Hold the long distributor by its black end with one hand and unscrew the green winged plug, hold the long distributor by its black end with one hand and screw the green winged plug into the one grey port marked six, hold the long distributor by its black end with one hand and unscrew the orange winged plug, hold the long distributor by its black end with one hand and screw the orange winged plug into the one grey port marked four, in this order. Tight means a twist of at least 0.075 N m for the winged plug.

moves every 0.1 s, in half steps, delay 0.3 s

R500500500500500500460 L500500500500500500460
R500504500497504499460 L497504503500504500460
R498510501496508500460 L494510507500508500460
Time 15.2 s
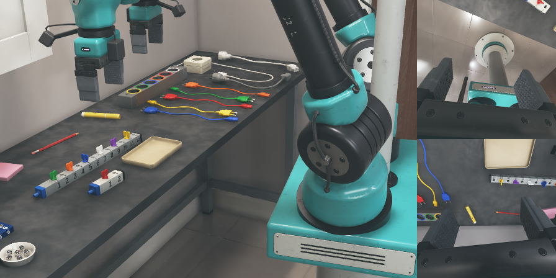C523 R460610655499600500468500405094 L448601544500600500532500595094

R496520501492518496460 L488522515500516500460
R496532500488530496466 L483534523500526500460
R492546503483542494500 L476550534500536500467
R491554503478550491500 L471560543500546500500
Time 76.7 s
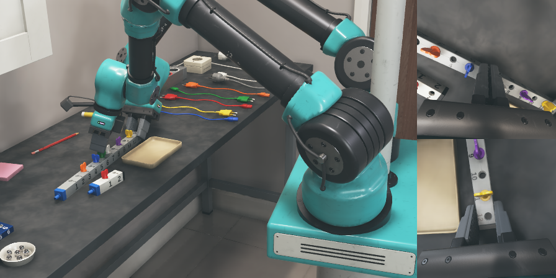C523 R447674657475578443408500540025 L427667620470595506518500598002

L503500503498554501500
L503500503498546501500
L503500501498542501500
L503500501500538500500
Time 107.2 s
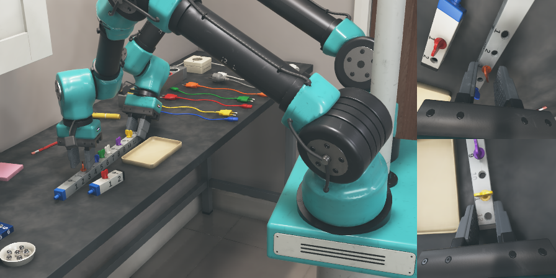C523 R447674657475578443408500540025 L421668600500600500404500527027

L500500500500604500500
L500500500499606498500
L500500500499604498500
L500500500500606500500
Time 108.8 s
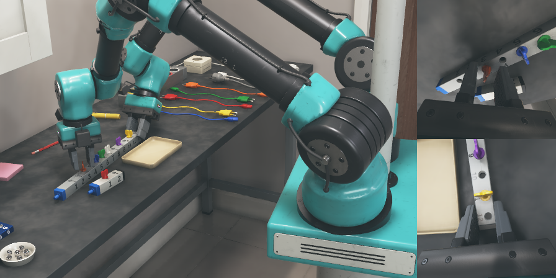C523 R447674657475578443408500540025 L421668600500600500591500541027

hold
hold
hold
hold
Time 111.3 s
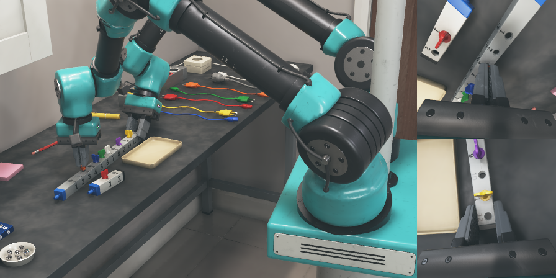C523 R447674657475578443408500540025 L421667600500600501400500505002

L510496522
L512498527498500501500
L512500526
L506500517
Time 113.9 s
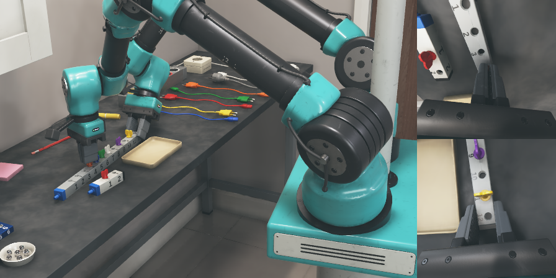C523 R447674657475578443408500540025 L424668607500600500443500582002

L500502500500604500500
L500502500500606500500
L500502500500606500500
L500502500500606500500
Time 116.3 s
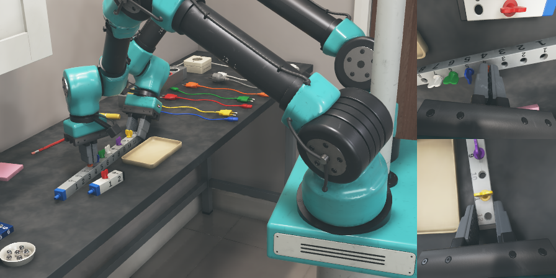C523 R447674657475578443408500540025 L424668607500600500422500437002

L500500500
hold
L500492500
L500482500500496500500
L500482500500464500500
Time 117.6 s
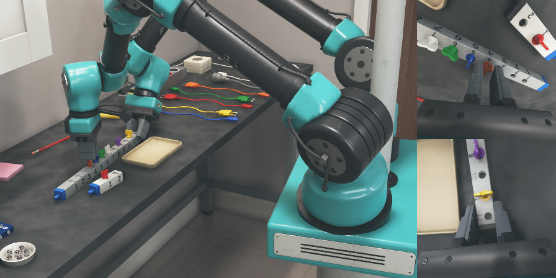C523 R447674657475578443408500540025 L424666607500600500499500400014

L500500500500394500500
L500500500500392500500
L500500500500394500500
L500500500500396500500
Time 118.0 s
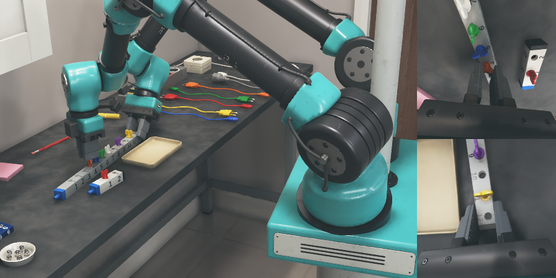C523 R447674657475578443408500540025 L424666607500600500571500429014

L500500500500396500500
L500500500500394500500
L500500500500396500500
L500500500500394500500
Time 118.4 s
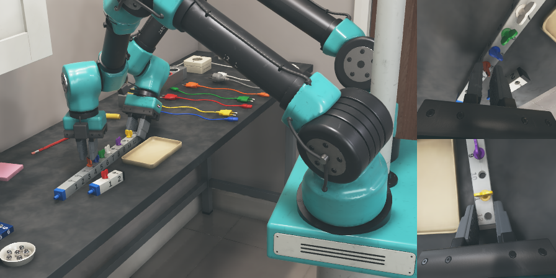C523 R447674657475578443408500540025 L424666607500600500600500502014

L500500500500394500500
L500500500500394500500
L498500501500396500500
L498500501500394500500
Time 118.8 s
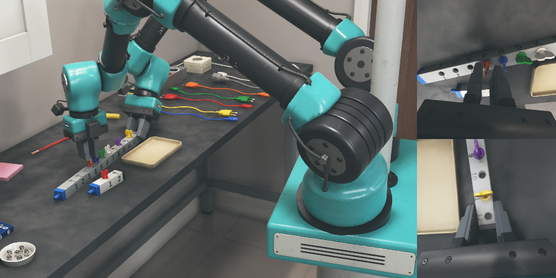C523 R447674657475578443408500540025 L424666607500600500569500573014

L500502500500394500500
L500502500500394500500
L500500500500396500500
L500500500500392500500
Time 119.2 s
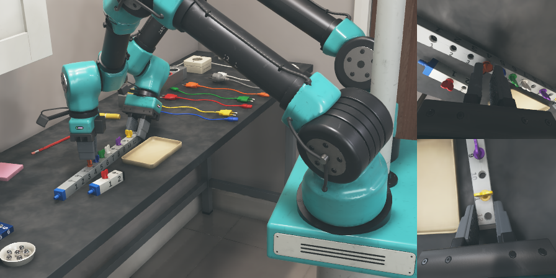C523 R447674657475578443408500540025 L424666607500600500496500600014

L500500500500394500500
L500500500500394500500
L500500500500396500500
L500500500500396500500
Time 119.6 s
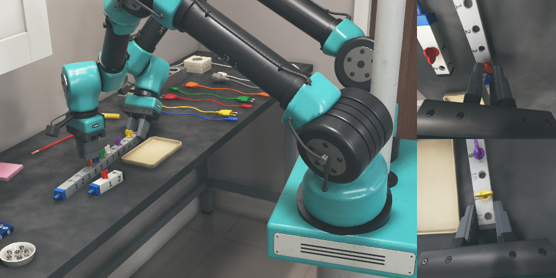C523 R447674657475578443408500540025 L424666607500600500426500567014

L500500500500410500500
L500502500500440500500
L500508500498470501500
L500514500
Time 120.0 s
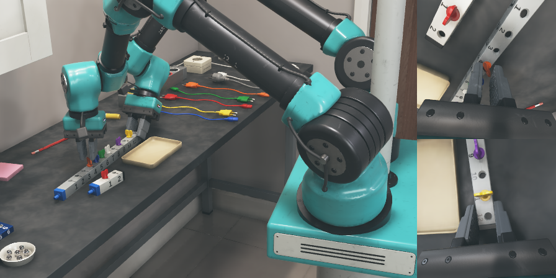C523 R447674657475578443408500540025 L424666607500600500400500496014

L500516500
hold
hold
hold
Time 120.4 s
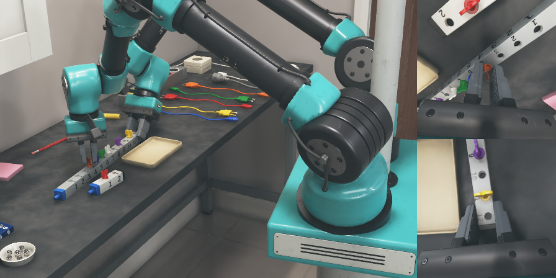C523 R447674657475578443408500540025 L424668607500600499403500476014

L500500500502500499493
L500500500503500501485
hold
hold
hold
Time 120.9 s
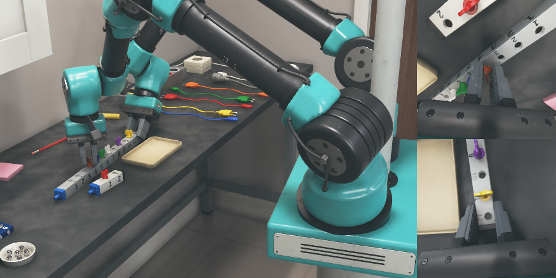C523 R447674657475578443408500540025 L424668607500600500403500476014

L500500500500504500500
L500500500500526500500
L500500500500550500500
L500500500500576500500
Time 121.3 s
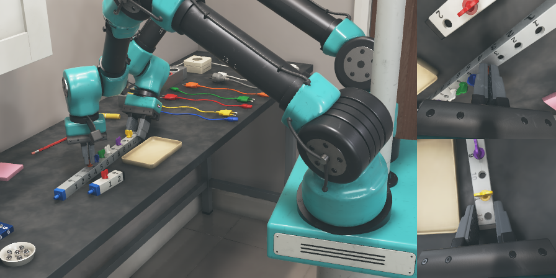C523 R447674657475578443408500540025 L424668607500600501403500476002

L500500500498596501500
L500500500498604501500
L500500500499604498500
L500500500499608498500
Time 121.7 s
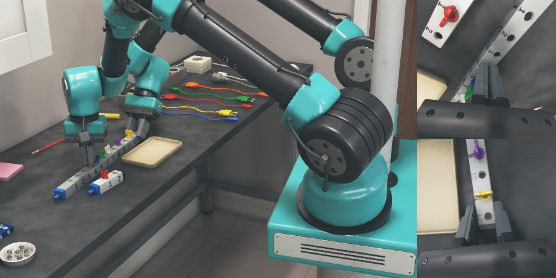C523 R447674657475578443408500540025 L424668607500600501401500511002

L500500500500606500500
L500500500500604500500
L500500500500606500500
L500500500500606500500
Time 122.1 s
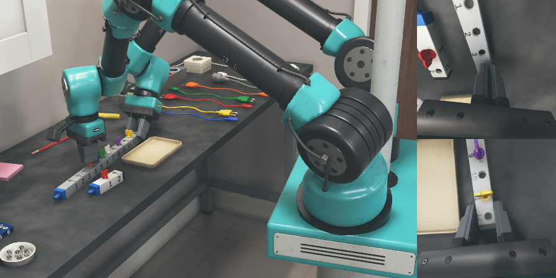C523 R447674657475578443408500540025 L424668607500600500438500579002

L500500500500606500500
L500500500498606501500
L500500500499604503500
L500500500500606500500
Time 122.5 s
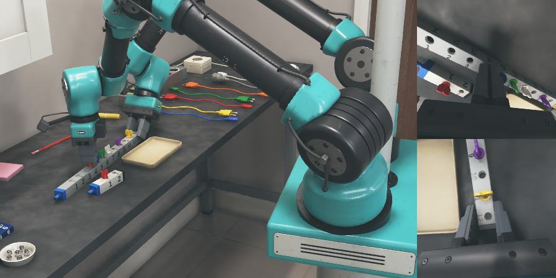C523 R447674657475578443408500540025 L424668607500600501513499599002

L500500500500608500500
L500500500500608500500
L500500500500606500500
L500500500500604500500
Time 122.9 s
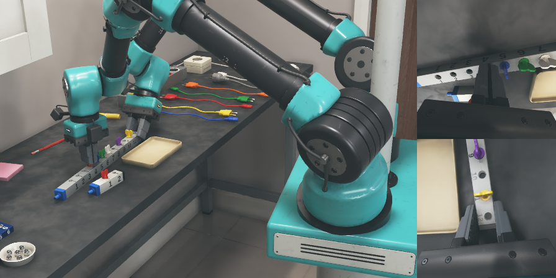C523 R447674657475578443408500540025 L424668607500600500579500561002

L500500500500606500500
L500500500500604500500
L500500500500606500500
L500500500500606500500
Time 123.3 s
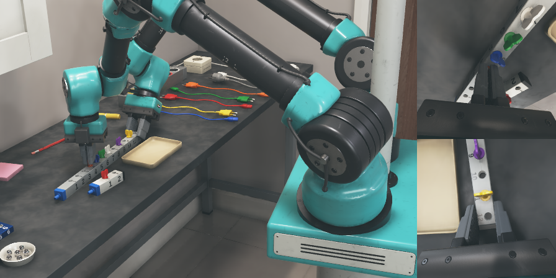C523 R447674657475578443408500540025 L424669607500600500599500485002

L500500500500606500500
L500500500500606500500
L500500500500606500500
L500500500500604500500
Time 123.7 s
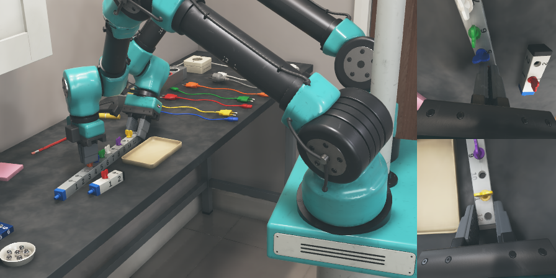C523 R447674657475578443408500540025 L424669607500600500558500419002

L500500500500606500500
L500500500500604500500
L500500500500592500500
L500500500500572500500
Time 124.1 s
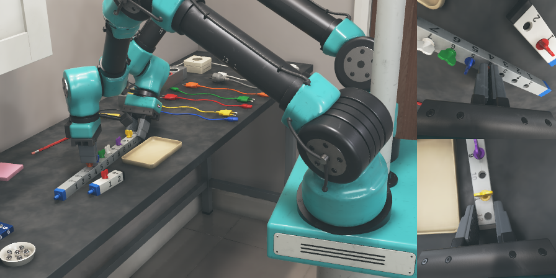C523 R447674657475578443408500540025 L424669607500600500482500402002

L500500500500548500500
L500500500500528500512
hold
L500500500500504500500
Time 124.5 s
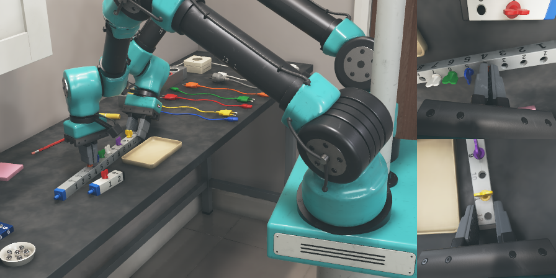C523 R447674657475578443408500540025 L424669607500600500425500434002

hold
hold
L500492500
L500482500500498500500
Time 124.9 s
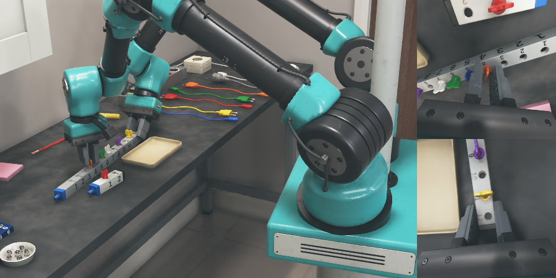C523 R447674657475578443408500540025 L424669607500600500417500445014

L500484500500468500500
L500494500500426500500
L500498500500402500500
L500500500500396500500
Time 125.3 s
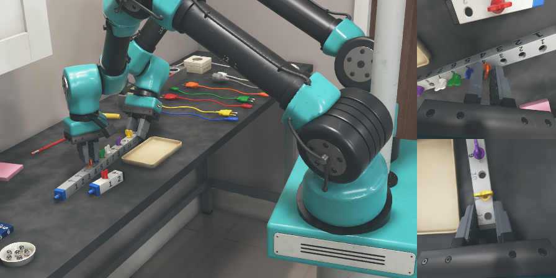C523 R447674657475578443408500540025 L424667607500600500417500444014

L500500500500396500500
L500500500500396500500
L498500501500394500500
L498500501500394500500
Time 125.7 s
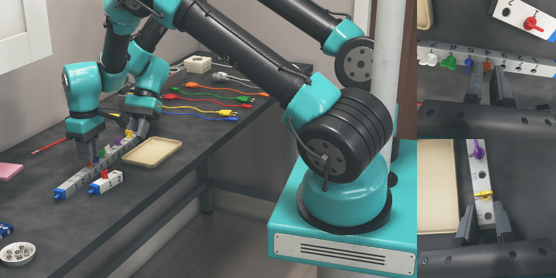C523 R447674657475578443408500540025 L424666607500600500468500405014

L500500500500396500500
L500500500500394500500
L500500500500392500500
L500500500500394500500
